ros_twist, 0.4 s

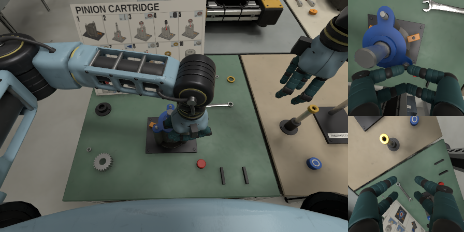R 371 -295 217, 1 1 -100, -86 51 0, 34, tips 19 -25 131, 19 25 131, -19 25 131, -19 -25 131. L 308 -44 104, 0 0 -100, 14 -99 0, 3, tips 19 9 109, 19 -10 109, -19 -5 107, -19 5 106. Base. Camera 118 -4 543, 50 -1 -87, -3 -100 0

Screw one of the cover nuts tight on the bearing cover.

right_twist: {linear: {x: 0.000, y: 0.000, z: 0.000}, angular: {x: 0.00, y: 0.00, z: 0.00}}
right_gripper: {position: 0.033}
right_thumb: {thumb_x: 0.000, thumb_y: 0.000, thumb_z: 0.000}
right_index: {index_x: 0.000, index_y: 0.000, index_z: 0.000}
right_middle: {middle_x: 0.000, middle_y: 0.000, middle_z: 0.000}
right_ring: {ring_x: 0.000, ring_y: 0.000, ring_z: 0.000}
left_twist: {linear: {x: 0.002, y: 0.001, z: 0.000}, angular: {x: 0.00, y: -0.01, z: -0.04}}
left_gripper: {position: 0.000}
left_thumb: {thumb_x: 0.000, thumb_y: 0.000, thumb_z: 0.000}
left_index: {index_x: 0.000, index_y: 0.000, index_z: 0.000}
left_middle: {middle_x: 0.000, middle_y: 0.000, middle_z: 0.000}
left_ring: {ring_x: 0.000, ring_y: 0.000, ring_z: 0.000}
cmd_vel: {linear: {x: 0.000, y: 0.000}, angular: {z: 0.000}}
